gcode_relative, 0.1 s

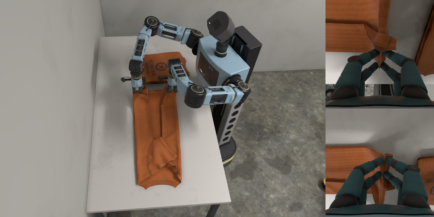R 492 -168 107, 0 0 -100, -37 -93 0, 1, tips 18 2 130, 19 19 130, -19 16 130, -19 -2 130. L 292 -89 108, 0 -1 -100, -37 -93 0, 2, tips 19 12 130, 19 -6 130, -19 -9 132, -19 8 132. Base. Camera 914 947 1492, -29 -53 -79, -89 45 3

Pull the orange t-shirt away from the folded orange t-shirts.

T1 G91 G1 X3.5 Y7.3 Z11.6 A0.0 B0.0 C0.0 S0.0
T2 G91 G1 X3.3 Y7.4 Z10.7 A0.0 B0.0 C0.0 S0.0
